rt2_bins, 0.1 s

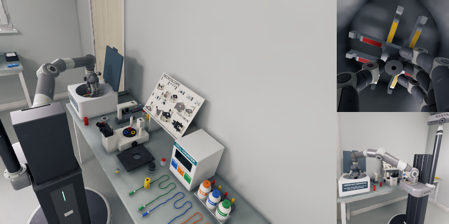R 604 -452 941, -1 0 -100, -96 -29 1, 29, tips 0 -25 176, 30 20 177, 0 27 178, -30 21 177. Base. Camera -955 36 1844, 62 -55 -56, -60 -79 12

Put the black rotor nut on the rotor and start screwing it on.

0 128 128 128 128 128 86 232 128 129 128 128 128 128 128 128 128 128 128 128 128 128 128
